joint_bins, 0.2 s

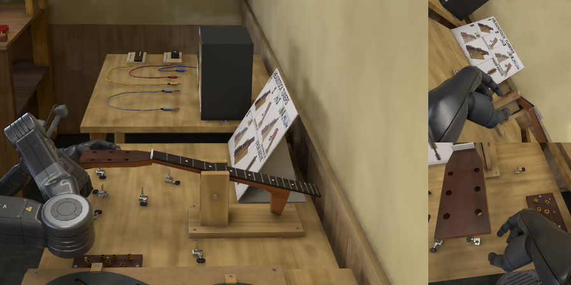R joints 95 25 -71 131 65 -104 152, 409 4 127, 10 61 -79, 73 -58 -36, 21, tips 15 22 125, 15 72 125, 7 44 74, -10 40 66, -21 39 60. L joints 11 5 -1 131 26 -38 81, 520 137 152, 58 -80 14, -81 -59 0, 14, tips 15 -26 124, 15 -67 125, 6 -43 74, -10 -40 66, -21 -39 60. Torso joints 176. Base. Camera 295 -1468 865, 28 88 -39, 96 -30 2

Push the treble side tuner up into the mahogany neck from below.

129 113 90 130 79 129 148 56 128 128 128 128 128 128 128 128 128 128 128 128 128 128 128 129 128 128 128 128 127 128 38 128 128 128 128 128 128 128 128 128 128 128 128 128 128 128 127 128 128 128
